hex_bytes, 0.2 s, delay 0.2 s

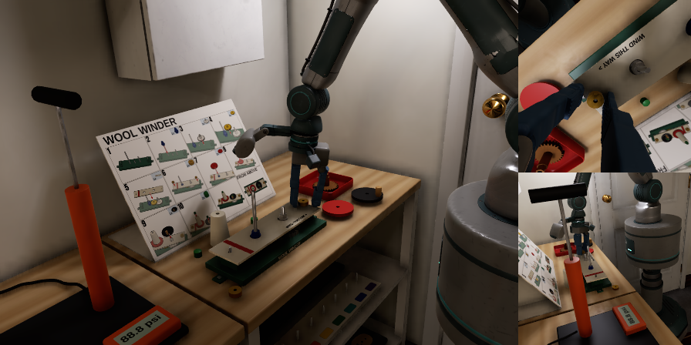R 68 455 946, -12 99 2, -99 -12 7, 34. Base. Camera 517, -2 37 93, 100 6 0

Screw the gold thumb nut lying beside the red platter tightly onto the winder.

8507ED7FD7F28BF2679E5800800800
